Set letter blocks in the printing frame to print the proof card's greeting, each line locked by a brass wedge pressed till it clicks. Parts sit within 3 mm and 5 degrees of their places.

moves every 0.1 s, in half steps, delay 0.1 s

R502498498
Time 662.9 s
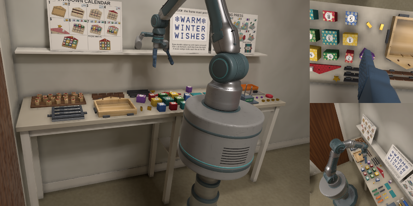C523 R508586590500600500402500480090e554466528

B500503500
B500512500
B500524500
B500536500
B499546500
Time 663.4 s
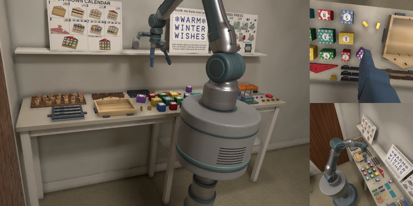C523 R502586589500600500402500480090e550466527

B499555500
B499562500
B499567501
B499569501
B500569500
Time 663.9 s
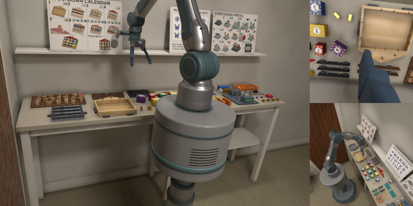C523 R471586582500600500402500480090e522466521

B500566500
B499560500
B499553500
B500544500
R504496499 B500534501
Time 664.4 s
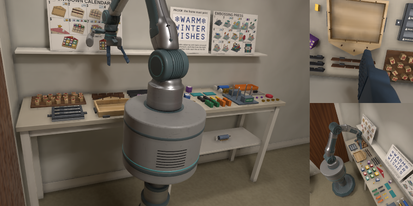C523 R441586576500600500402500480090e490466515

B500521501
B500509500
hold
hold
hold
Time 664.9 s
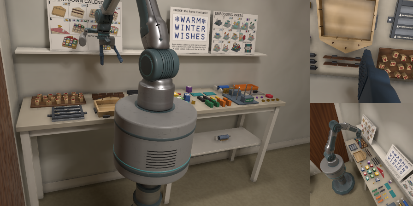C523 R434586574500600500402500480090e480466512

hold
R490494480500498500460
R476488458500496500460
R455480430500494500460
R440478409500494500460
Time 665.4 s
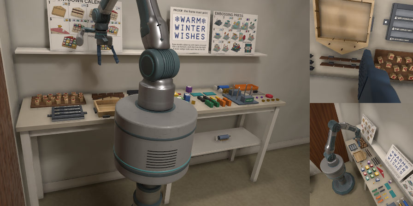C523 R430585569500600500402500478069e480465510

R431480398500492500477
R430482397500492500500
R431482398498492501500
R432484399498492501500
R432486397498490501500
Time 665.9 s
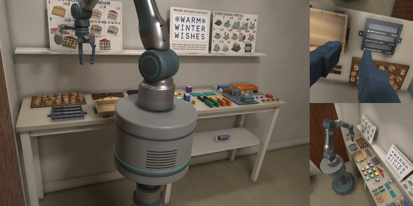C523 R412580543501600501404501471032e476462499

R429488395499490502500
R429490395499492502500
R431492398497492501500
R440494411497492501500
R452496429497494501500
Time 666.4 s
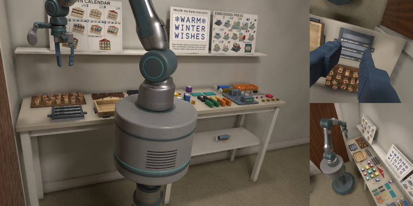C523 R393578517501600501407501464032e469463489

R468498451497496501500
R482498469
R493498486
hold
hold
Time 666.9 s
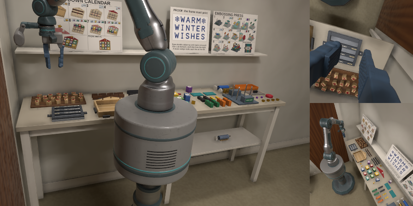C523 R387578508500600500408500462032e465464486

hold
hold
R503496497
R504494495
hold
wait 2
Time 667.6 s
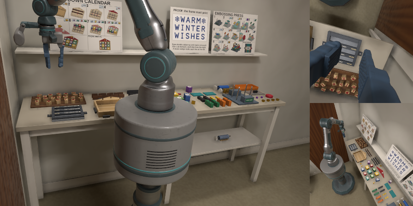C523 R387578507500600500408500462032e465464486

E498502
E482517
E453544
E418576
E388603
E373616
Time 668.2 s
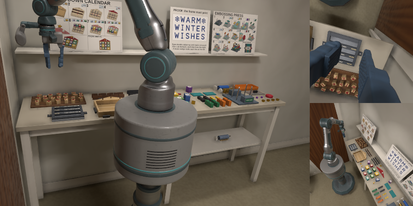C523 R387578507500600500408500462032e465464486

E376614
E397595
E432563
hold
hold
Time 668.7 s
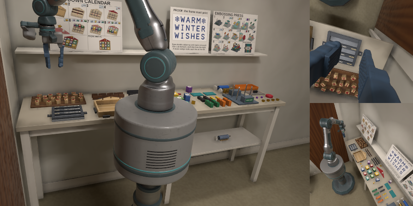C523 R387578507500600500408500462032e465464486

hold
hold
hold
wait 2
E512496
E537488
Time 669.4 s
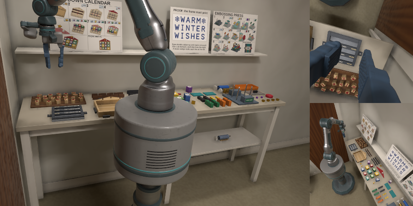C523 R387578507500600500408500462032e465464486

E571477
E605466
E631458
E645453
E646453
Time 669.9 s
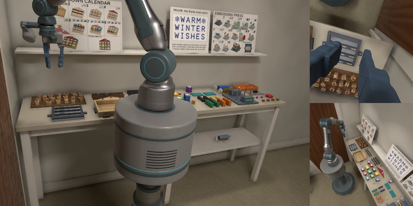C523 R387578507500600500408500462032e465464486

E633457
E608465
E573477
hold
hold
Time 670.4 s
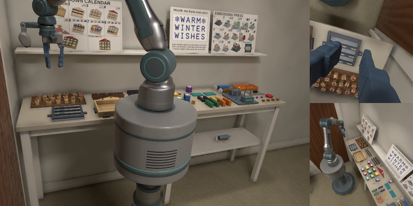C523 R387578507500600500408500462032e465464486

hold
hold
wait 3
R503500499
R503508499e497512501
R503518499e498524499
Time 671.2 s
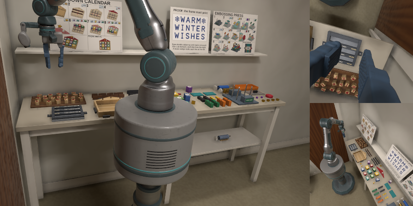C523 R387578507500600500408500462032e465464486

R503528497e498534499
R503536499e498540499
R503546499e496546500
R503552499e493548501
R503550497e493546501
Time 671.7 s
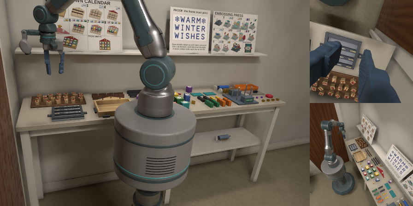C523 R387587508500600500408500462032e465473486

R503540497e498544499
R503540499e498546499
R503542499e497546501
R503542499e496544500
R501536498e498542499
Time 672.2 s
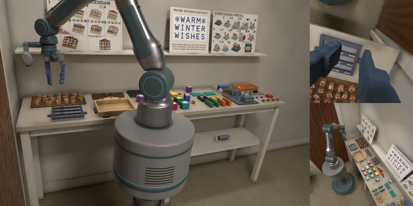C523 R387599508500600500408500462032e464485486

R503538499e498544499
R503542499e498546499
R503544499e497546501
R501540498e498544499
R503540497e498544499
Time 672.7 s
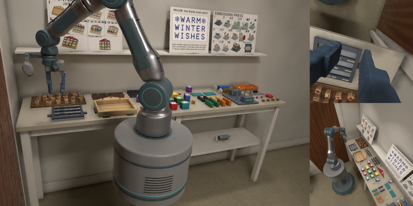C523 R387611508500600500408500462032e464496486

R503540497e498544499
R503540499e498544499
R501540498e497544501
R503540499e497544501
R503538499e498544499
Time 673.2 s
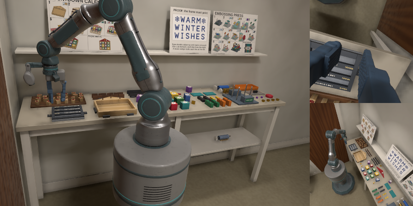C523 R387622507500600500408500462032e464507486

R503538499e498544499
R503538499e498544499
R501534498e500542500
R503526499e503538499
R503514499e503526499
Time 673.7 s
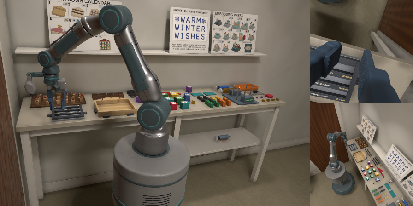C523 R387632507500600500408500462032e465518486

hold
hold
hold
hold
hold
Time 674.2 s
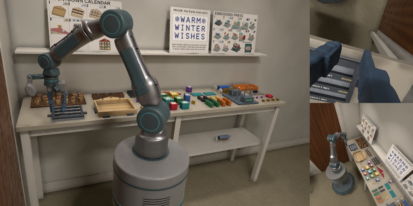C523 R387634507500600500408500462032e465521486

R490498515501490503503
R476498538503480503500
R458500567502468505500
R445504585504458506497
R438506596505454507500
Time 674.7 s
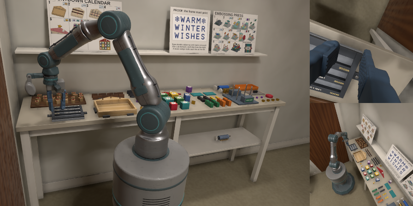C523 R382634515498600501414499450035e462523489

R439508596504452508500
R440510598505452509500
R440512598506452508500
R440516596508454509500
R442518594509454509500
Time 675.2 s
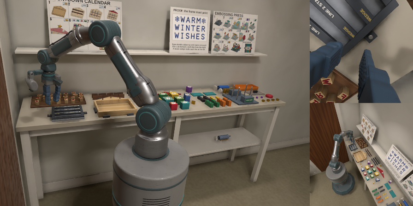C523 R366637540492600502442497418030e450535502

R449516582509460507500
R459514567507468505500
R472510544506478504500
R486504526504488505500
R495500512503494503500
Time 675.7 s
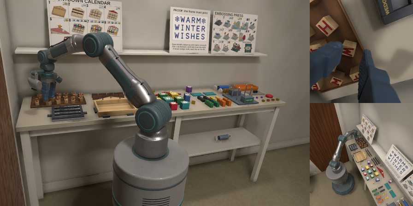C523 R353642560487599503472499404030e441548513

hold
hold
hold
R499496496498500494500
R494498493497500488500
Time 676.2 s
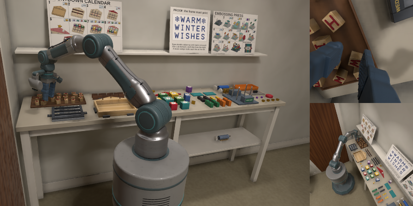C523 R353642561486599504474500403030e440549514

R492500492496500485500
R493500491496502485500
R496498493496502487500
R498498494498500492500
hold
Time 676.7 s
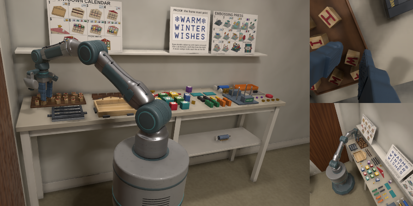C523 R350642560497600501473500404030e434558515

R503498497499500498500
hold
hold
R502504499501498502500
R502514499
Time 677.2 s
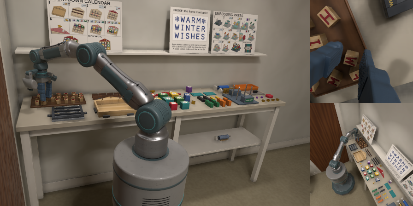C523 R350643560500600500473500404030e433560515

R502522499
R502524499
R502518499
R502512499
R503506497
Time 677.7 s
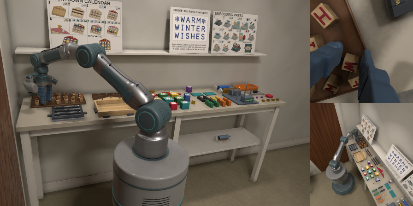C523 R350648560499600500474500403030e432561516

R503502497502500499489
hold
hold
hold
hold
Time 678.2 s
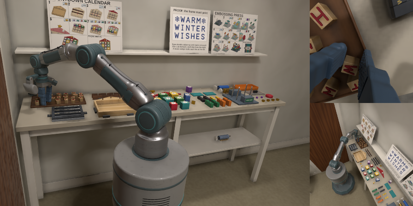C523 R350649560499600501474501403023e432561515

hold
R502496499500500500496
R502488499
R504478499
R503460497
R507450496500506500500
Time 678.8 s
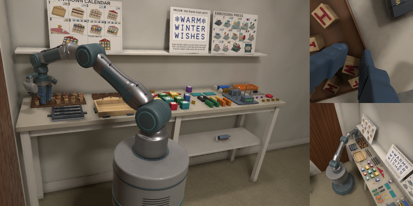C523 R350647560499600501474501403023e432561515

R524458489500540500500
R549476482500576500500
R563486479500596500500
R565486480498600501500
R564488481498600501500
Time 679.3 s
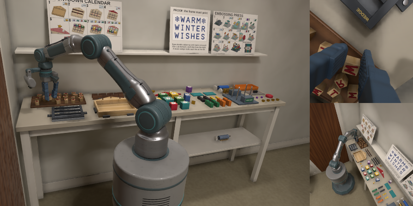C523 R360640557499600501428500431023e439550512

R566490481500600500500
R568492482499600497500
R571494482499600497500
R571496483500600500500
R573496482500600500500
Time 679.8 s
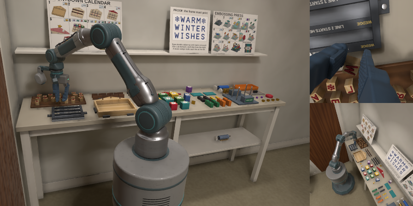C523 R377639552500600500401500514023e451537508

R576496482500600498500
R575500482499598498500
R566502484500586500500
R555500485500570500500
R538500489500548497500
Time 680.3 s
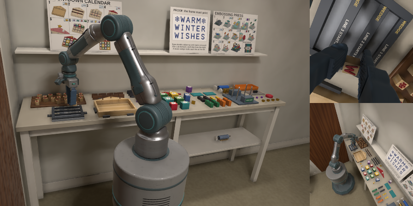C523 R395639548499600500444499583023e463527504

R523500493499528497500
R513500495501512498500
R505496498500504500500
hold
hold
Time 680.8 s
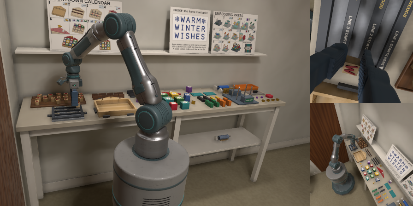C523 R399639547500600500461500592023e466525503

R503510497501498503500
R504520495503498503500
R504524495
R502518496501500503500
R501514498
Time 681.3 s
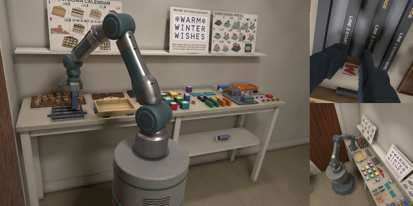C523 R399644547499600501460498592023e465525503

R503512499
R503510499
R504506500
R504500500
R504498500
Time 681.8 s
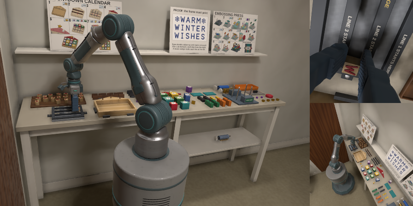C523 R399647547498600501460498592023e464526504

hold
R503498499
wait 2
R503498499500500500510
R503498499500500500504
R502494501
R502490501
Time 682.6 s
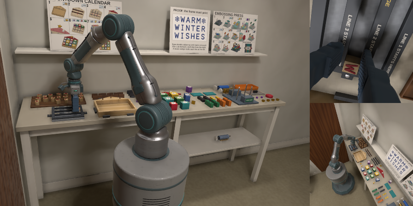C523 R399647547498600501460498592033e464526504

R502476501
R501460498
R481454514507484503504
R444468544517458505500
R415482568527438504500
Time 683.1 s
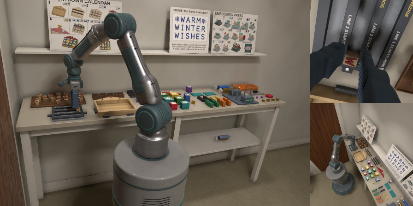C523 R398640548497600503457496590027e466524502

R404490575531430502500
R405490573533428500500
R407492574537428497500
R406496575538428493500
R405498575541428490500
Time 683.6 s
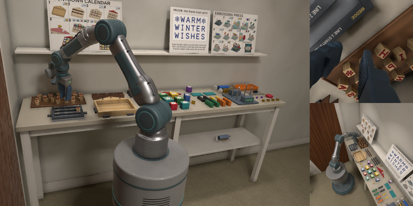C523 R374637567489596525414478546031e455533507

R404500576542430486500
R405504575543432484500
R413506569540438482500
R429508559536448481500
R449504544530462487500
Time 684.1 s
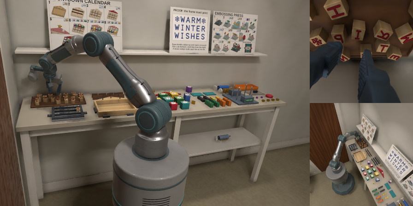C523 R350639586480586547403488481031e440548512

R467502529520476492500
R482500515511488497500
hold
R501498498502498501500
R503496497
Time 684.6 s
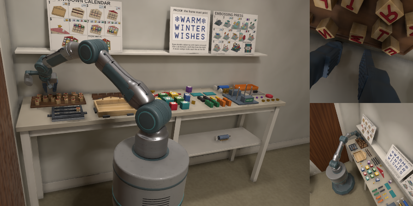C523 R341640593476580555408499461031e435556514

R503496499
hold
R503502499
R504510500
R504518502503502499500
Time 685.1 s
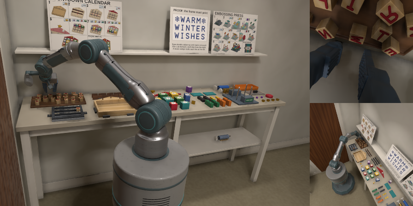C523 R341641593476580555408499461031e435556514

R502522501
R501522498500500500500
R503514497
R504506500
R503502499
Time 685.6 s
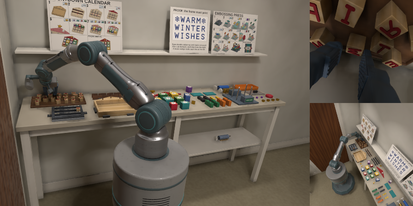C523 R342646593476580556408500461031e434558515

R503500499500500500488
hold
hold
hold
R501490498
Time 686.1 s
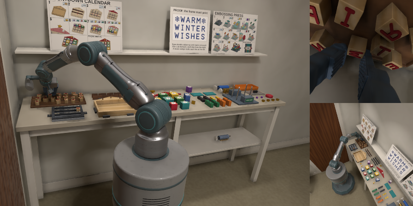C523 R342647593477580556408500461023e434558515

R501482498502500501496
R503468499
R503454497500500500500
R523452481494514500500
R559466453484538502500
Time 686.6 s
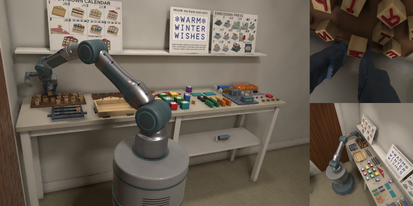C523 R342640593477580556408500462023e435556514

R588480430478556501500
R599486423478562498500
R602490424480566497500
R600492423484568495500
R602494423489568493500
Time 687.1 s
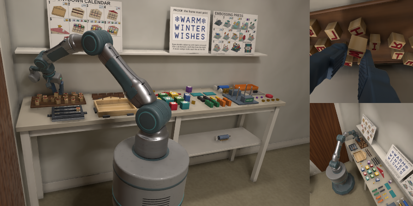C523 R364636576502588547401496512023e441544507

R603496424494568491500
R603498423497568490500
R601498423501566488500
R601500423506564487500
R602502423509564486500
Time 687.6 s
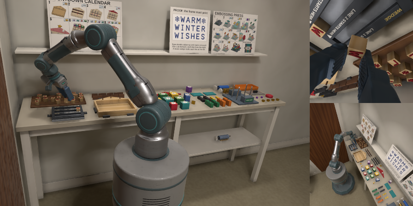C523 R389636557532588535424502565023e446537501

R594502428510560485500
R580502440512550486500
R560502454511536488500
R540500470508524491500
R523498485503514495500
